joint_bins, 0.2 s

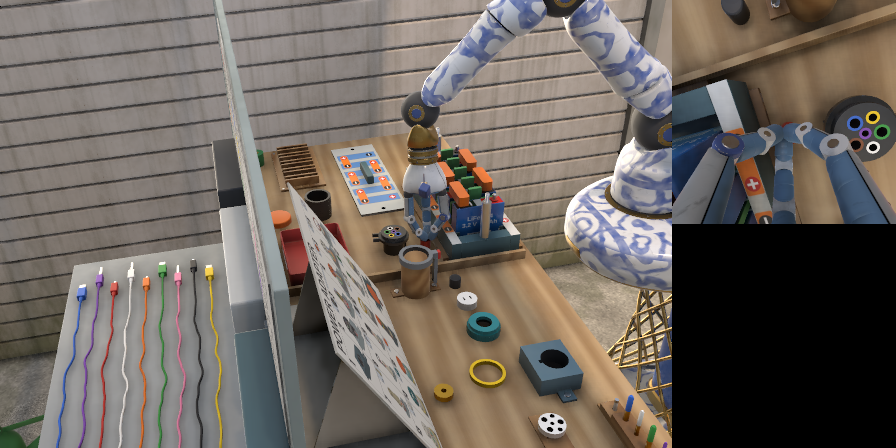R joints 15 34 2 105 19 46 18, 507 -44 35, 0 26 -97, 70 -69 -18, 0, tips 0 -9 147, 7 3 147, -5 3 146. Torso joints 532. Base. Camera 858 1106 838, -12 -83 -54, -98 17 -5

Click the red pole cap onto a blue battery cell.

126 128 128 128 128 128 130 0 128 128 128 128 128 128 128 128 128 128 128 128 128
